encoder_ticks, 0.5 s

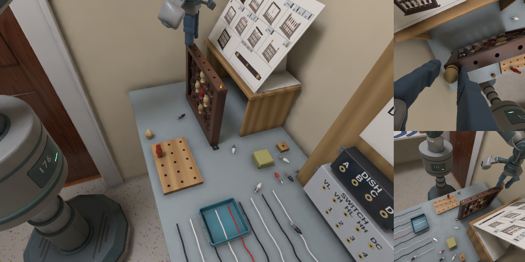R joints -34 51 57 0 72 -126, 623 395 291, 0 -1 -100, -34 -94 1, 40. Torso joints 269. Camera 591 -421 690, 6 67 -74, 100 -6 4
1664,2629,2693,2046,2871,612,40,269

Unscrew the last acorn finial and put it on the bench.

1647,2629,2694,2044,2873,1326,40,269
